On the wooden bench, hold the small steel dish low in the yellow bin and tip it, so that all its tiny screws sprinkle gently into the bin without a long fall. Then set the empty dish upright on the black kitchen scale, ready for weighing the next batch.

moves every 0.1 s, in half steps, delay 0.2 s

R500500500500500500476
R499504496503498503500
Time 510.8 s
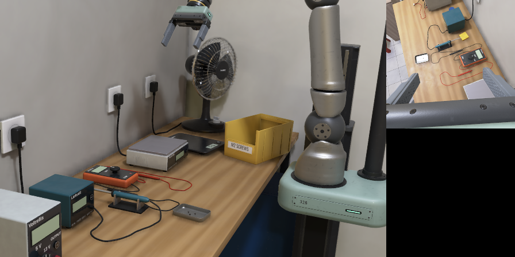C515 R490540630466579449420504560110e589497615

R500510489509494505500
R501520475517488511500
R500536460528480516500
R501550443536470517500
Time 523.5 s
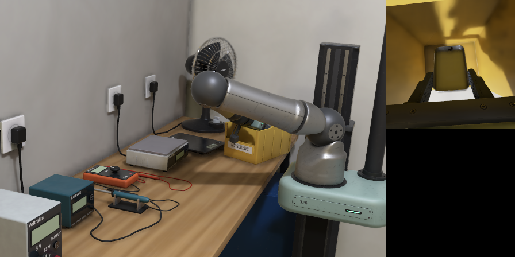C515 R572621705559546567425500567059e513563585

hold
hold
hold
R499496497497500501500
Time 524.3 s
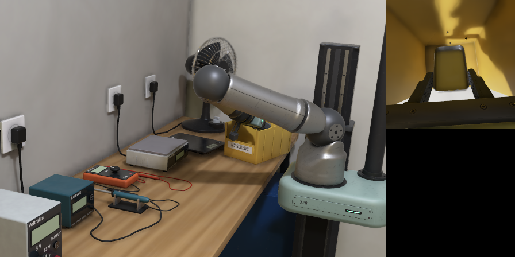C515 R572620705558550564426500567059e514559586

R486450485468506531500
R486448485464506534500
R485448484464508534500
R480446484466508535500
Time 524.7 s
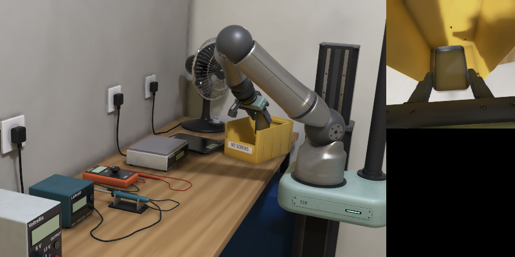C515 R569610702547574548429500570059e528533591

R478448486466508535500
R475454487466510535500
R469458491468512535500
R460464494468512537500
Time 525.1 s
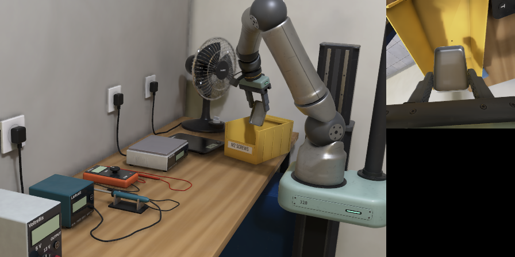C515 R565599698527593524433500575059e550511599

R453474500469512538500
R444486508471514539500
R436500513473516539500
R429516521476518538500
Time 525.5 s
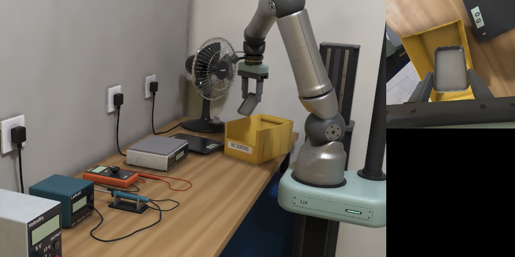C515 R555592698500600500441500581059e564504611

R425530524476518536500
R425544526479518535500
R425556531482518534500
R427566531484520533500
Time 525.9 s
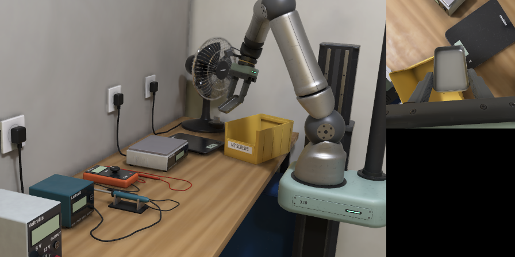C515 R540595702471594483452500588059e561507626

R430574530487520529500
R432578531490518528500
R434580531491516526500
R441578528492516523500
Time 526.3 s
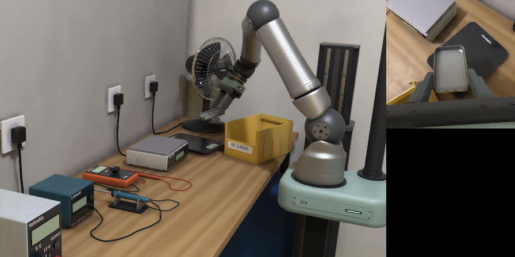C515 R524609709447582479464500593059e552516640

R447572524495516520500
R457560521496514518500
R467550516495510513500
R480536510497506508500e483530519
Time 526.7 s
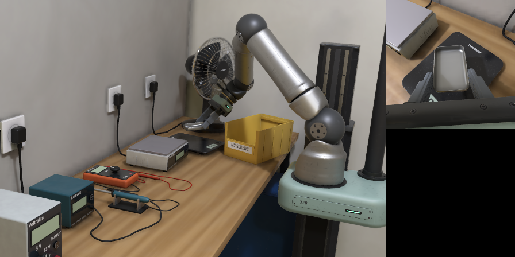C515 R511624715431570482474500597059e546527653

R487522506499504504500
hold
R500504500500502500500
hold
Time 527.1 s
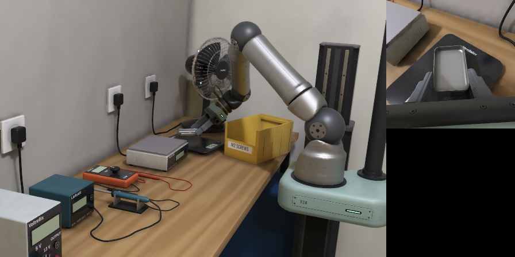C515 R507630717427566483478500598059e543533658

hold
R500506500
R500512500
R500518500
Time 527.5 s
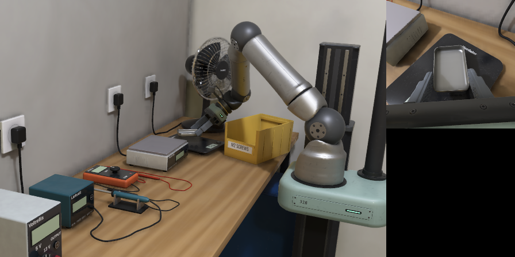C515 R507630717426566484479500598059e543533658

R500522500
R500520500
R500516500
R500510500
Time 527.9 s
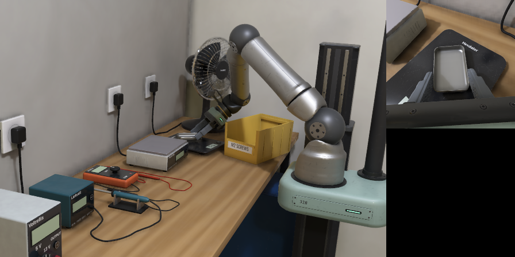C515 R507634717426566484479500598059e542535659

R500506500
hold
hold
R500502500500500500527
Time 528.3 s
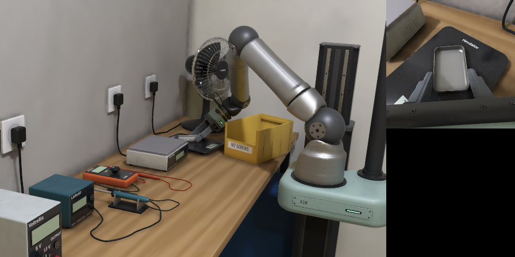C515 R507636717426566484479500598059e542537660

hold
hold
hold
R500498500500500500524
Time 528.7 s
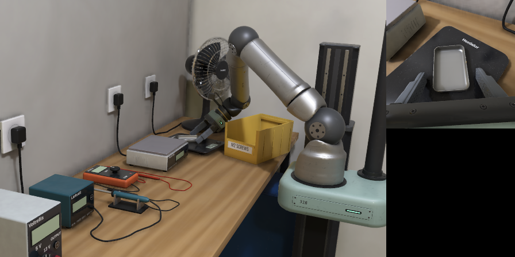C515 R507637717426565484479500598086e542537661

R500490500
R502482501
R504466501
R508450501
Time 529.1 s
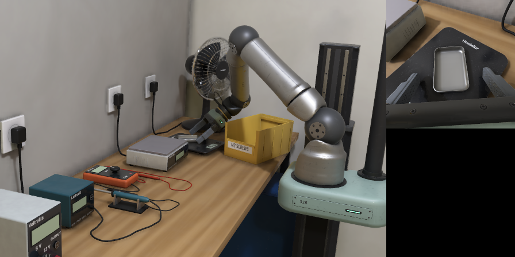C515 R507635717426565484479500598110e542536660

R512436502
R514428503
R516426504
R518430504
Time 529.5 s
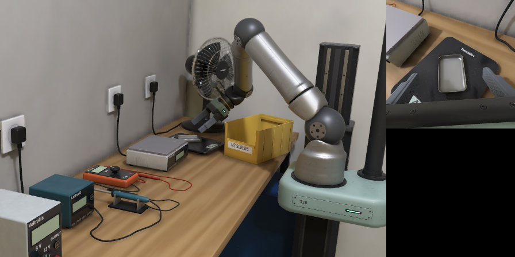C515 R509623718426565484479500598110e545530657

R513448505
R508468503
R504486501
hold
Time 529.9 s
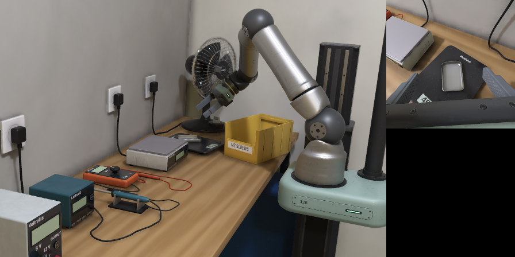C515 R512610719426566484479500598110e551523652

hold
hold
hold
hold
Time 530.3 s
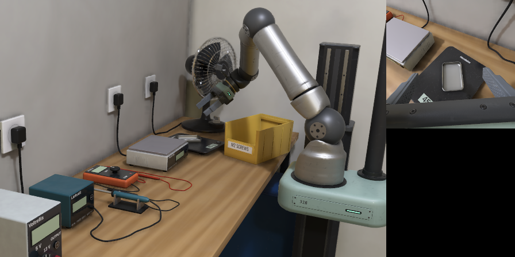C515 R513609719426566484479500598110e552522652

hold
hold
hold
hold
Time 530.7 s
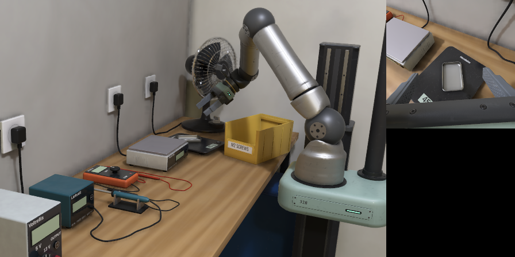C515 R513609719426566484479500598110e552522652

done
